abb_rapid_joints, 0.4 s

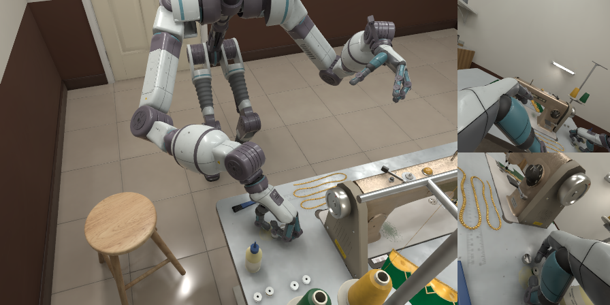R joints 90 25 -42 81 43 -69 -9, 951 -113 6, 18 -14 -97, 76 64 5, 19, tips 24 31 133, 25 85 135, 8 54 93. L joints 45 39 20 132 59 -67 65, 675 320 245, 45 -76 -46, -89 -44 -15, 119, tips 21 13 152, 30 -130 154, 6 -130 154. Torso joints 285. Camera 1367 -374 847, -66 20 -72, 29 96 0
T_ROB_R: MoveAbsJ [89.7,24.9,-42.4,80.9,43.3,-68.7,-9.4], vmax, fine, tool0;
T_ROB_R: g_MoveTo 18.8;
T_ROB_R: Set_thumb [24.0,30.6,133.1];
T_ROB_R: Set_index [25.5,85.2,135.4];
T_ROB_R: Set_middle [8.4,54.3,93.3];
T_ROB_L: MoveAbsJ [44.7,38.5,20.4,131.9,58.6,-67.4,64.7], vmax, fine, tool0;
T_ROB_L: g_MoveTo 119.0;
T_ROB_L: Set_thumb [21.3,13.5,151.9];
T_ROB_L: Set_index [29.9,-129.5,153.6];
T_ROB_L: Set_middle [5.8,-130.1,154.5];
Set_torso [285.2];

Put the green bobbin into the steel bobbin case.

T_ROB_R: MoveAbsJ [89.3,24.9,-42.4,80.6,43.1,-68.1,-9.5], vmax, fine, tool0;
T_ROB_R: g_MoveTo 18.9;
T_ROB_R: Set_thumb [24.0,30.5,133.1];
T_ROB_R: Set_index [25.2,85.0,134.9];
T_ROB_R: Set_middle [8.4,54.7,92.9];
